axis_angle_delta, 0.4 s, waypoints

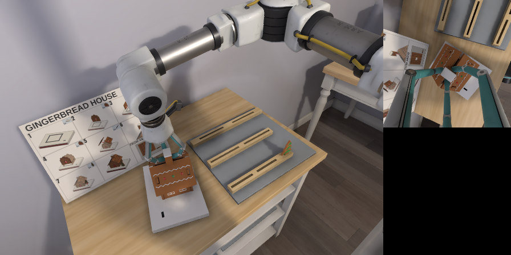R 533 -12 164, 20 -16 -97, -88 40 -25, 21, tips 0 -16 199, 17 10 199, -13 7 199. Base. Camera 123 200 691, 57 -45 -68, -68 -73 -9

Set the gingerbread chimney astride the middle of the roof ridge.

position: 0.0 0.0 -0.3; gripper: 0.6; thumb: 0.0 0.5 -0.1; index: -1.3 -0.5 -0.4; middle: 1.5 -0.5 -0.5
base: 0.0 0.0 0.0
